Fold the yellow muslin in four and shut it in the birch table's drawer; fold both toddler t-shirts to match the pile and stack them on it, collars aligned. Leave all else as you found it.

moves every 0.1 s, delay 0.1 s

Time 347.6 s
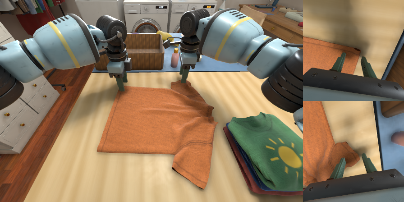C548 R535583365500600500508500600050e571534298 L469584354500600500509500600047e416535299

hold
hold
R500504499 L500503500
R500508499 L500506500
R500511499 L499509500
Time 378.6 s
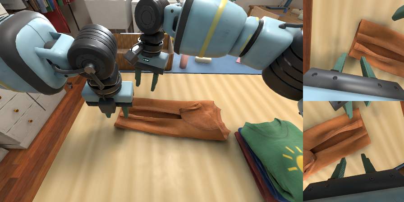C548 R490572336487599493404489527046e561525298 L472576310496599511600505496043e399526292

R472509497499486500500 L500503499500506500503
R478509498499490500500 L500503499500504500500
R482508498500493500500 L501504499
R487508500500497500500 L501504499500501500500
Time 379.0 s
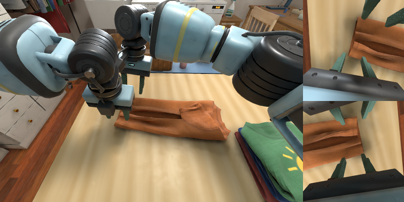C548 R481575335488599490401490512046e552528298 L472577309496599512599505490046e398527292

R491508501500499499500 L500505500
R494509501500500497500 L500506500500500499500
R494509500500500496500 L500506500
R495508501500500496500 L500506500500500498500
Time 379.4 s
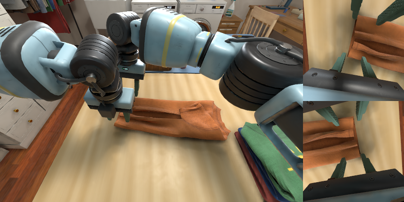C548 R477580335492599489401493510046e544530297 L473580309497599512599504489046e398528292

R496507501500500497500 L500506500
R497507500500500497500 L500505500500500499500
R498505500 L500504500500500499500
R498503500500500499500
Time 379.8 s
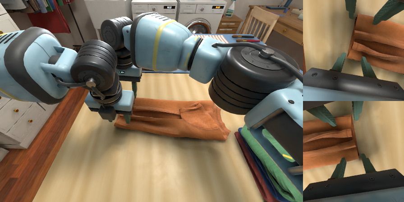C548 R476582336496599489401497510046e539531296 L473582309499599512599502489046e397530292

hold
hold
hold
R501503500 L500502500
R500506500500500499500 L500505500
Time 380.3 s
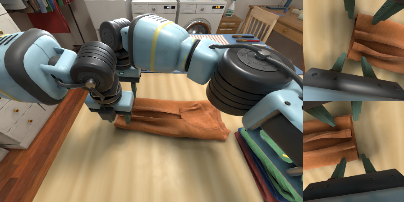C548 R475583336497599489401498510046e539531295 L473582309499599512599502489046e397530292

R500508500 L499508500500500499500
R500509500 L499508500
R500509500500500499500 L499509500
R500509500 L500509500500500499500
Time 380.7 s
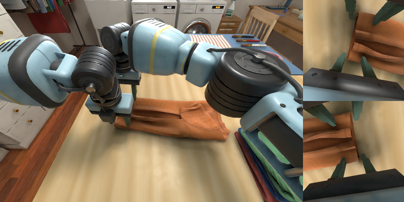C548 R475586336498599489401499510046e538533295 L472585309500599512599501489046e396532291

R500508500e498499500 L500507500
R500506500e500499500 L500505500
hold
hold
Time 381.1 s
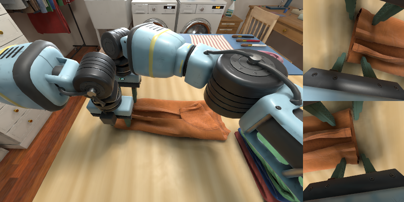C548 R475588336499599489401500510046e537533296 L472587310502599512599500489046e395533291

hold
R501503500 L500504499
R501503500499501500496 L501504499499500501496
R502503500 L502504499
R502503500500500501495 L502504500500500501495
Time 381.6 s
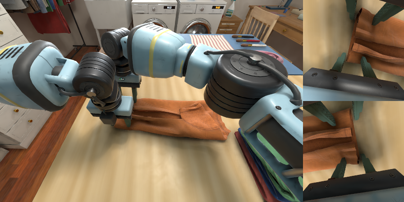C548 R476588336499599489401500511042e538533295 L473587309502599512599499489042e396533292

R502503500 L502504499
R502503500500500500495 L502504499499500501494
R502503500
R502503500500500501496 L501504500500500501496
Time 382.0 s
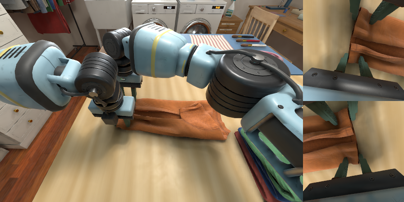C548 R477588336499599489401500511032e539533296 L474587309502599511599499490032e396534292

R502503500 L502504500
R502503500499500500496 L502504500500500501496
R503503500 L502504500
R502503500500500500496 L501504500499500501496
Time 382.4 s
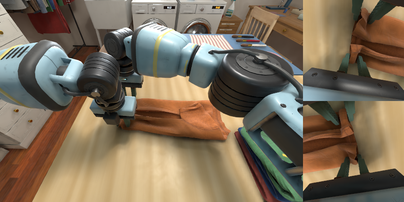C548 R478588336499599489401500511024e540533296 L475587309502599512599499490024e397533293

R503503500 L502504500
R502503500500500500495 L502504500500500501495
R502503500 L502504499
R502503500500500501496 L501504499500500500496
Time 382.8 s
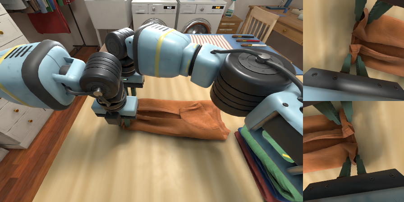C548 R478588335499599489401500511016e541533296 L476587309502599511599500490016e398533293

R503503500 L502504500
R503503500499500500496 L502504500499501501497
R503503500 L502504499
R502503500500500500497 L502504499500500500497
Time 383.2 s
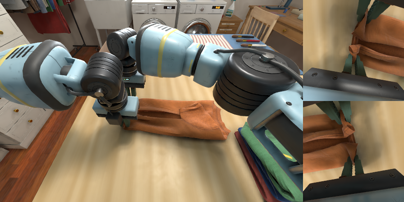C548 R480588335499599489401500511008e543533297 L477587309501599511599500489010e399533293

R503503500 L502504499
R503503500 L502504499
hold
L501504500
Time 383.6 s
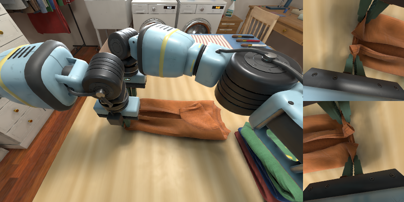C548 R480588335498599489401500511006e544533297 L477587309502599512599499489007e400534294

R501503501500500500490
hold
hold
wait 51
R501498500 L501499500500500501500e503495501
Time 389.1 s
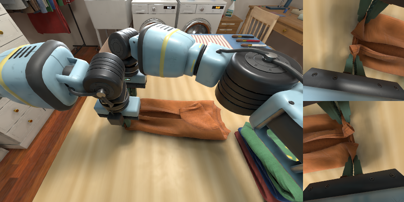C548 R480588335498599489401500511005e544533297 L477587309502599512599499489007e400534294

R502492500500500501500 L502494500500500502500e506491502
R502486500 L502487500500500502500
R501483500500500502500 L502483499500500502500
R500481500500500502500 L501480499500500502500
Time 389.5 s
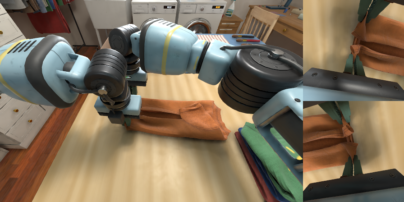C548 R481584335497599489401498511005e546531297 L478584308499599512599502489006e402529294

R501480500500500502500 L501480500500500502500
R502479500500500502500 L502480500500500502500
R502479500500500502500 L502478500500500502500
R501478500500500502500e502487499 L502478500
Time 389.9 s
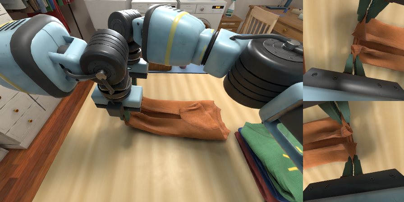C548 R481576335495599489401496511005e547528297 L478576308497599512599504489006e403526294

R501476500 L501477500500500501500
R501475500500500501500 L501474500500500502500
R501473500500500502500 L502472500
R502471500 L502471500500500502500
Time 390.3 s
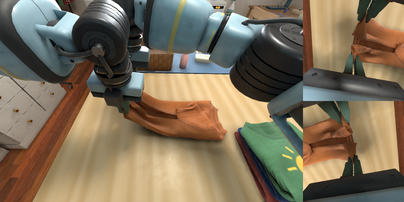C548 R482567335492599489401494511005e548523296 L479566308495599512599506489006e406520294

R502471500500500501500 L502471500e505482497
R501472499500500501500 L502472501500500501500e505481496
R501472500500500502500 L501473500500500501500
R501475500e498486495 L501475500500500502500
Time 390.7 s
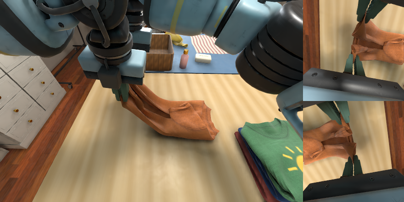C548 R483552335490599489401491511005e547515295 L480552308493599512599509489006e409511293

R501478500e497486494 L501478500
R501483500 L501482500
R501487500500500501500 L501487500
R500492500 L501493501
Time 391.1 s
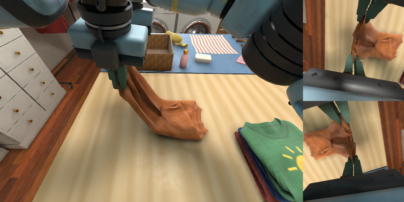C548 R483544335489599489401490510005e546511293 L480543308491599512599510489006e411507292

hold
hold
L499500500
hold
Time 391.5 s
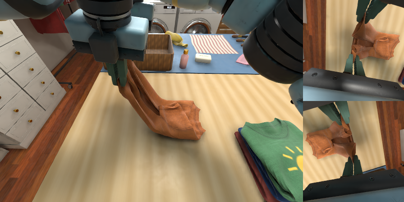C548 R483542335488599489401489510005e546511293 L480542308491599512599510489006e411506292

hold
hold
R501504499 L501503499
R502507499 L502507498
R504509499 L503510498
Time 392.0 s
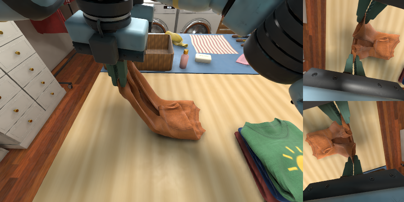C548 R483543334488599489401489510005e546511293 L481542308491599512599510489006e411507292

R504510498 L504510498
R504511498 L504510498
R505510498 L505510498
R507509498 L507509498
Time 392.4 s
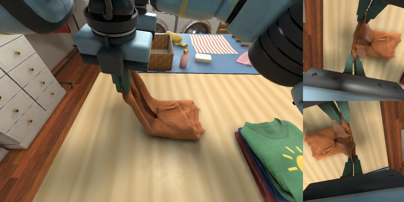C548 R485548333488599489401489510005e551514295 L482547307491599512599510489006e412509293

R509507499 L509507499
R511506499 L512506499501500501500
R513506499500500501500 L514506499
R515506498e520500501 L515506498
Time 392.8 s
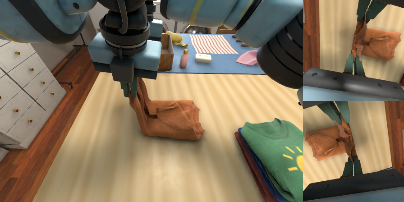C548 R490551333488599490401489510005e558516296 L487550306490599513599511489006e417510295

R517505498e521500500 L516506498
R517505498500500501500 L517506498500500501500
R517507499 L517507498
R519510499500500501500 L519510498500500501500
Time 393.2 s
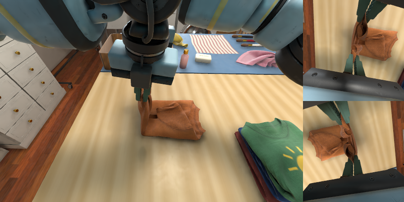C548 R496553332487599490401488511005e565516296 L494552306489599513599512489006e422510296

R520512498 L520512498
R522514497500500501500 L522514498500500501500e520501502
R522514497 L522515498e522502502
R519513498500500501500 L519513497
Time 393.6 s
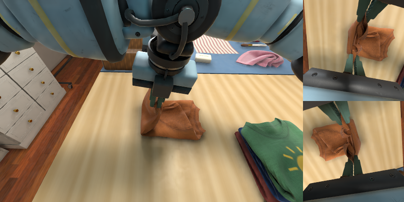C548 R507559331486598490401487511005e578521295 L504559305488598513598514489006e433511297

R514510499 L514510498
R507506499 L507506499500500500500
R502502500
R500500500
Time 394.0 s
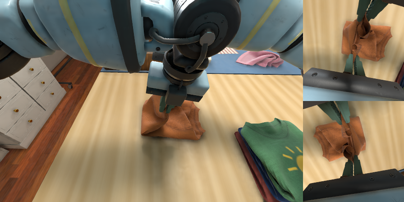C548 R510562331485598490402486511005e582523295 L508562304488598513598514489006e437513298

L500499500
hold
R501500500 L501500500
R506503499 L506503499
R513506497 L513506497
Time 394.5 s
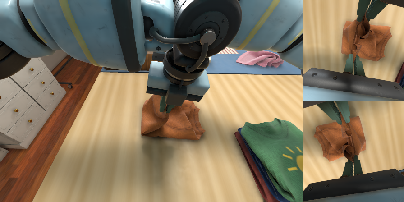C548 R511562331485598490402486511005e582523295 L508562304488598513598514489006e437513298

R518508496e518501495 L518508495
R520508495e520503494 L520509495
R520509495e521505493 L519510495
R519511496 L518510496
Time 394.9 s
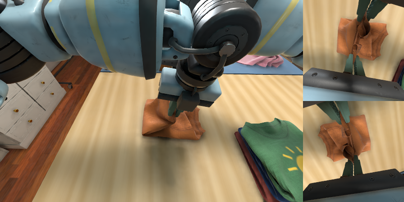C548 R517565329485598490402486510005e589524293 L514564302488598512598514489006e444514298

R516511498 L517511497
R514513498 L514513498
R512513499 L512513499
R512514499 L512514499
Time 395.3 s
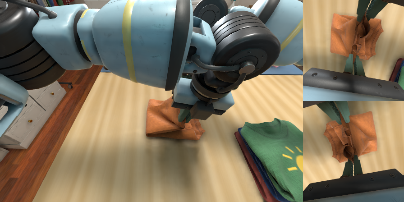C548 R525571327485598490402486511005e597528290 L522570301488598512598514489006e453518297

R511514498 L511515498
R510513499 L510513499
R508511500 L508510499
R506509500 L506508499
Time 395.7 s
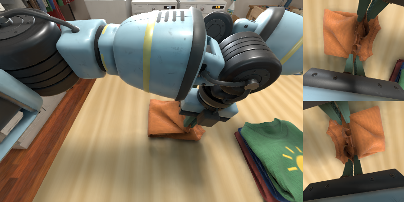C548 R530577327485598490402486511005e601532288 L527576301488598512598514489006e457521297

L503505500
R501501500 L501502500
hold
hold
hold
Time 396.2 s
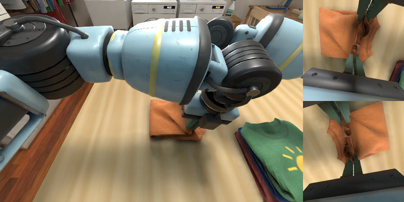C548 R531579327485598490402486511005e601532288 L528578300488598512598514489006e458522297

hold
R500503500 L500503500
R500506500 L500506500
R500508500 L500508500
R500508500500500500510 L500507500500500500503
R500506500500500500505 L500505500
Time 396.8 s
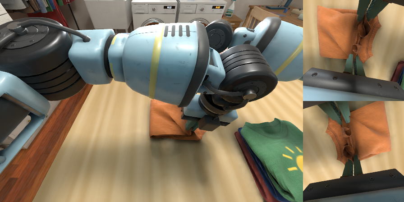C548 R531581327485598490402486511006e602534288 L528580300488598512598514489006e458523297

R501503500500500500506 L501503500500500500509
R502502500500500499500 L502502500500500499500
R503501499500500498500 L502502500500500498500
R504501499500500497500 L504501499500500497500
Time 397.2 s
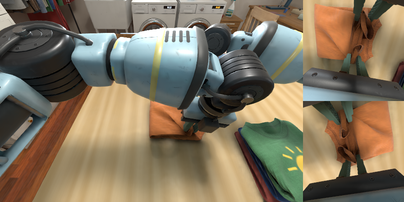C548 R531582327486598490401487511018e602534288 L529582300488599512599513489018e458524297

R506501499499500497500e501494499 L507501499500500496500
R510501499499500495500 L510501499500500495500
R513500499500500494500 L513501499499500494500
R513500499500500494500 L514500499499500494500
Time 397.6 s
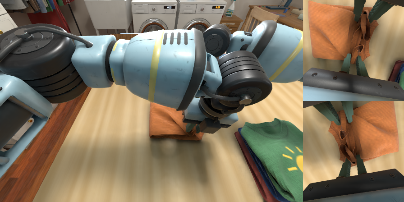C548 R534583326491599489401492511018e602533288 L531582300494599512599508489018e458525297

R513500499499500494500 L513500499499500494500
R511500499499500494500 L511500499500500494500
R508500500500500495500 L508500499500500495500
R505495500500500497500 L505495499
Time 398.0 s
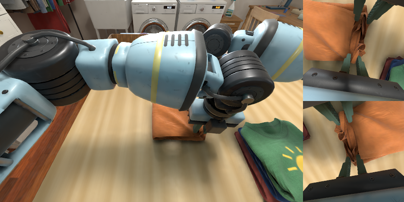C548 R540583326501599489401502511018e602531288 L537582299504599511599498489018e458527297

R503489499500500498503 L502489500500500498503
R501483499 L501483500
R499480500500500499505 L500480500500500499504
R496477501 L496477500
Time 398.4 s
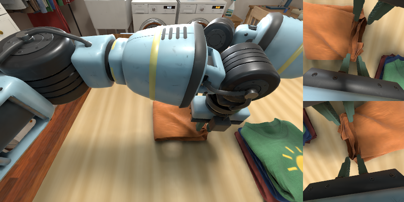C548 R541579326503599489401504511021e602529288 L538578299506599511599495489021e458525297

R492476501499500500505 L492476501500500500505
R489477501e489486504 L489478501
R489481501 L489481502
R493489501 L493489501
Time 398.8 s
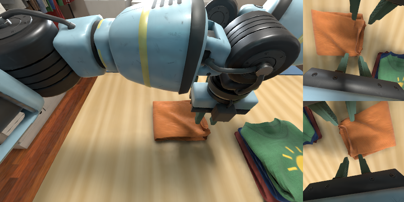C548 R537568326503599488401505511030e597523289 L535567300507599511599495489030e454519297

hold
hold
hold
R499500501 L499500500500496500500
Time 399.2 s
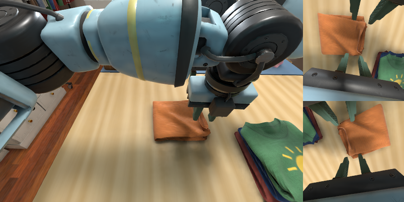C548 R536566326503599488401505511030e597523289 L533566300506599511599495489030e453519297

R498500502500499500503 L497500499499493499503
R497500503499499500500 L496500498499491499500
R496500504 L496500498500490500500
R495500504499499501500 L496500498500489500500
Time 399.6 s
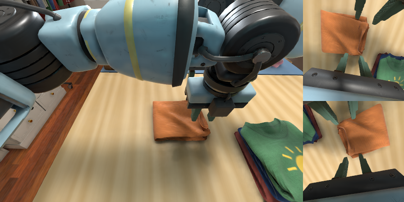C548 R535566327503599487401505510033e595523290 L532565299506599511600494500033e452518297

R496500504499499501500 L496500497500488500500
R496500505498499501500 L496500497500487499500e497494499
R495500505498499501503 L495500497500487499503
R495499505 L494500497499486499500
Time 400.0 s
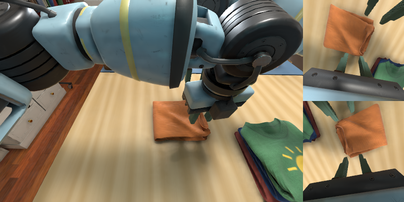C548 R534566329502599485400504508033e593523291 L531565298505599512599493516033e451517297

R495499505499499500500 L494500497499485500500
R494500505498498500500 L495500497500485500500
R494500505498499501500 L495500497500485500500
R494500505499499501500 L494500498499484499500
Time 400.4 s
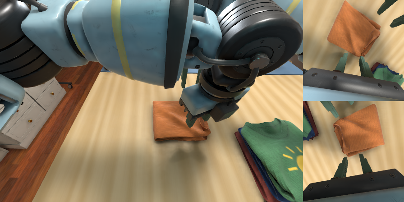C548 R531566331502598482400503506036e588523293 L528565297503599513592493539036e450515297

R494500505499499501500 L494500498499484499503
R494500505499499501503 L494500497500484499500
R494499504499499501500 L494501497500484499500
R494499503499499500500 L494500498500484499500
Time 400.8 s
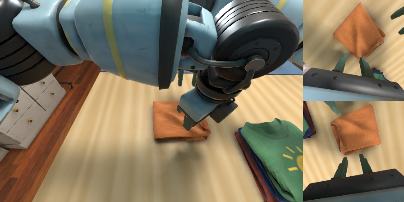C548 R529565334501598481400502505039e585524294 L525565296501599512579491560039e448514297

R494500503499499500500 L494500499500484499500
R494501502499499500500 L495500499500484499500
R495500502499499501503 L495500499500484499503
R495500501 L495500499500484499500
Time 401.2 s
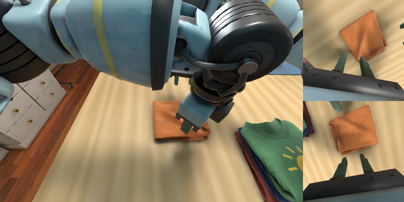C548 R526565335501598479400501503042e581524295 L523565295500599512562490578040e446513297

R494500500500499500500 L495500500500484498500
R493500500500499500500e494497501 L495501500500484498500
R493500501500499500503e493495501 L494501500501484498503
R493501501500499500500e492499502 L495501500501484498500
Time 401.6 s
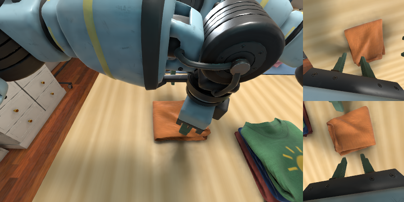C548 R523565335500598479400501502045e579523295 L521566295500599513542489590045e444512297

R493502500499498500500e492501502 L495501500501483498500
R493502500 L494501500501483498500e495493498
R493501501500499501503 L494501501501483498503
R492501500 L494501501501483497500
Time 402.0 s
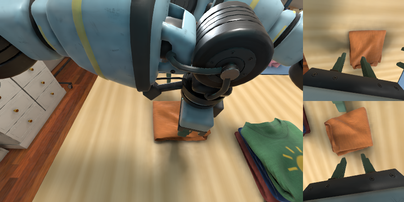C548 R520566335501598478400501500048e576523296 L518566295500599514517486597048e442510296

R493502500500499500500 L495502500501483497500
R493502500 L495502500501482497500
R493502500500499500503 L495502501502482497503
R493502500 L495502501502483498500
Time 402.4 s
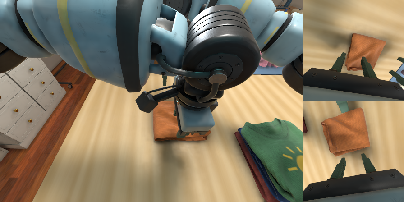C548 R517567335501598478400500499051e573524297 L516567295500599516490484598051e439509296

R494502499 L495502500501483498500
R494502499500499500500 L495502500501483497500
R494502499500499500503 L495502501501484497503
R495502500 L495502501501485497500
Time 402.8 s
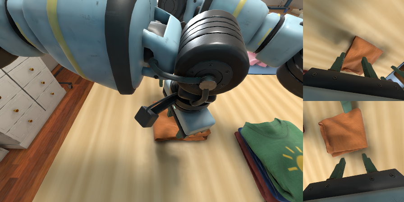C548 R515568335501598478400500497051e572524297 L514568296500598518468483593051e438508296

R495502500 L496502501501484497500
R496502499 L496502501501484498500
R496503498 L496503500501484498500
R496503497 L497503500501484497500e497497499
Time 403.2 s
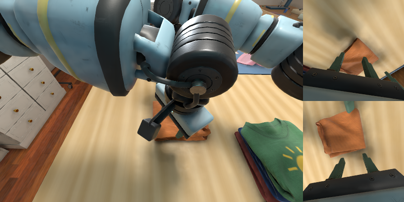C548 R512569335501598478400500497054e570525297 L512569296499598519444483581054e436507296

R496504497 L497503501500484497500
R496504496 L496504501500484497500
R496504496 L496504501501483496500
R496504495 L497504501501483496500
